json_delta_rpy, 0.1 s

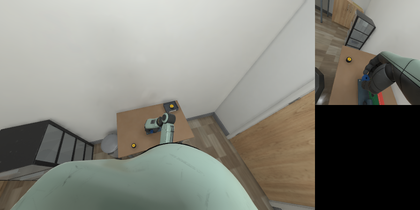R 374 219 204, 1 -3 -100, -18 98 -3, 19, tips 20 37 148, 30 76 150, 8 75 150, -13 51 68. Base. Head 26 54. Camera 95 32 1024, 53 26 -81, 44 -90 0

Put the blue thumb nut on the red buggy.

{"arm": {"position": {"x": 7.4, "y": 6.4, "z": 2.9}, "rotation": {"roll": 0.0, "pitch": -0.1, "yaw": 3.6}, "grip": 0.03, "index": {"index_x": -0.5, "index_y": -1.0, "index_z": 0.3}}}
